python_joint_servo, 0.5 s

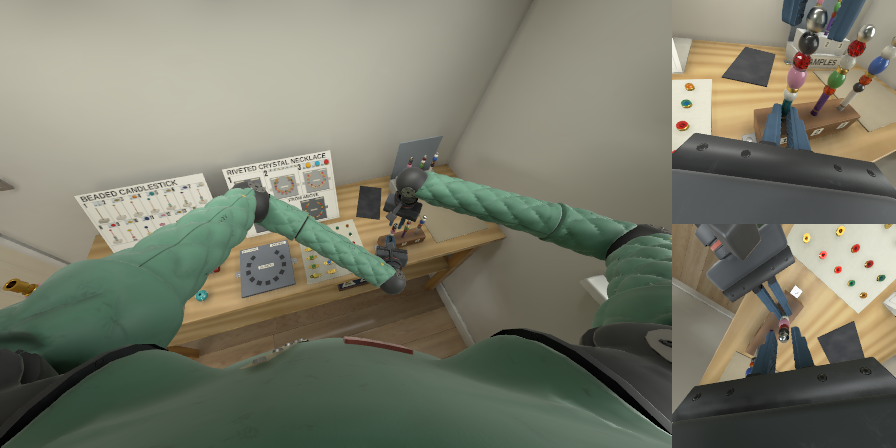R joints 45 55 -69 122 60 -88 -89, 583 -241 174, 0 0 -100, 47 88 0, 21. L joints 61 1 -123 99 -15 -93 -63, 576 -239 70, 92 -20 -33, -21 -98 0, 10. Torso joints 899. Base. Camera 135 -9 846, 56 -2 -83, -4 -100 0
right.servo_j([0.791, 0.962, -1.212, 2.136, 1.046, -1.541, -1.550])
right.gripper.move(0.021)
left.servo_j([1.061, 0.025, -2.147, 1.721, -0.268, -1.622, -1.106])
left.gripper.move(0.010)
torso.move(0.899)
base.move(0.000, 0.000, 0.000)

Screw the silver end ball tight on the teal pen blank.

right.servo_j([0.786, 0.964, -1.209, 2.138, 1.041, -1.539, -1.453])
right.gripper.move(0.009)
left.gripper.move(0.000)
